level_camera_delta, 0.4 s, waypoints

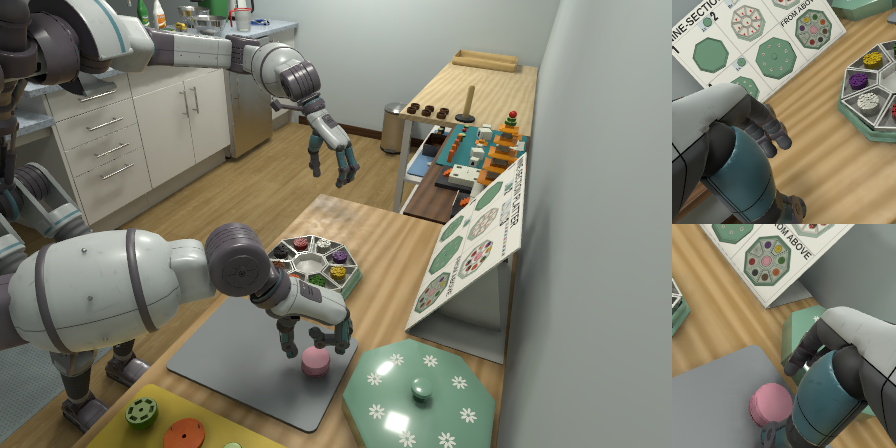R -6 586 497, 1 100 1, 99 -1 12, 41, tips 22 16 153, 21 100 155, 8 54 93. L 6 511 1013, 0 100 0, -84 -1 55, 59, tips 21 -18 153, 33 -98 154, 9 -98 154. Base. Camera 647, 3 55 84, 100 -5 0

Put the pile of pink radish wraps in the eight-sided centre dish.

R500518501500500500489t499507500i500491500m501500500 L500500500500500500501t500500500i500500500m500500500 B500500500
